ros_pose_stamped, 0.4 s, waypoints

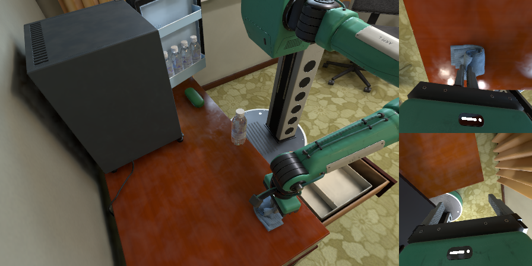R 471 -430 989, 0 0 -100, 0 -100 0, 110. L 399 648 809, 0 0 -100, -3 -100 0, 7. Base. Camera 655 862 1498, -15 -65 -75, -94 32 -9
right_pose: {position: {x: 0.4709, y: -0.4298, z: 0.9891}, orientation: {x: -1.000, y: 0.000, z: 0.001, w: 0.000}}
right_gripper: {position: 0.1100}
left_pose: {position: {x: 0.3995, y: 0.6477, z: 0.8093}, orientation: {x: -1.000, y: 0.014, z: 0.000, w: 0.002}}
left_gripper: {position: 0.0071}
base: {forward: 0.0000, left: 0.0000, turn_left: 0.000}

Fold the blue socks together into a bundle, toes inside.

right_pose: {position: {x: 0.4709, y: -0.4299, z: 0.9890}, orientation: {x: -1.000, y: 0.000, z: 0.001, w: 0.001}}
left_pose: {position: {x: 0.3986, y: 0.6573, z: 0.7966}, orientation: {x: -0.999, y: 0.041, z: -0.002, w: 0.004}}
left_gripper: {position: 0.0351}
